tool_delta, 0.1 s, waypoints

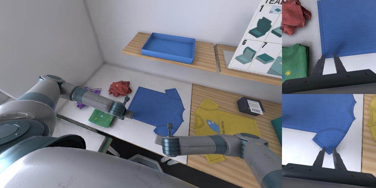R 156 725 179, 11 94 33, 95 0 -32, 32. L -100 726 356, 11 94 33, 95 0 -32, 36. Base. Head 18 52. Camera 1533, 0 79 61, 100 0 0

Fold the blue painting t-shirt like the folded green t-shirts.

R498500507 L498500507 B501500500 E501499
